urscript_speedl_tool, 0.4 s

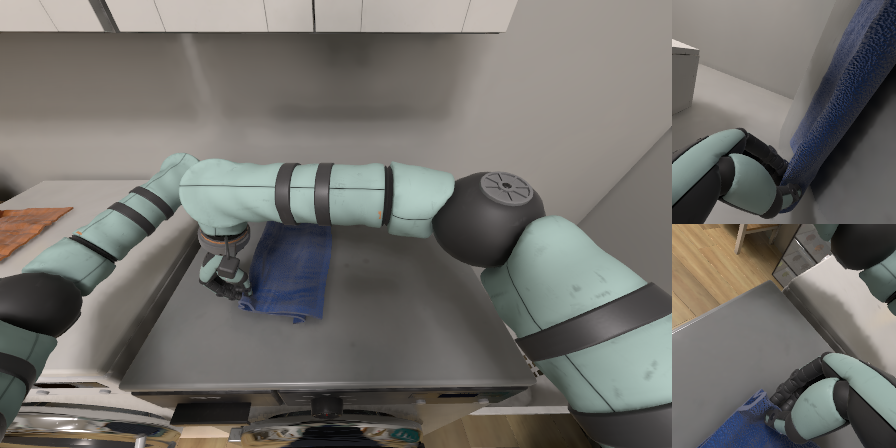R -160 350 215, 38 93 1, -93 38 -1, 4, tips 14 33 103, 18 49 105, 3 50 104. L -156 349 480, 31 86 41, -92 38 -8, 2, tips 13 -35 103, 17 -49 105, 4 -49 105. Base. Head 0 24. Camera 469, 0 66 75, 100 0 0

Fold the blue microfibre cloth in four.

speedl(in_tool([-0.001, 0.002, 0.000, 0.00, 0.00, 0.00]), a=5) # right
rq_move(255) # right
set_thumb([0.000, 0.000, 0.000]) # right
set_index([0.000, 0.000, 0.000]) # right
set_middle([0.000, 0.000, 0.000]) # right
speedl(in_tool([0.000, 0.005, -0.001, 0.00, 0.00, 0.00]), a=5) # left
rq_move(255) # left
set_thumb([0.000, 0.000, 0.000]) # left
set_index([0.000, 0.000, 0.000]) # left
set_middle([0.000, 0.000, 0.000]) # left
set_base([0.000, 0.000, 0.000])
set_head([0.00, 0.00])
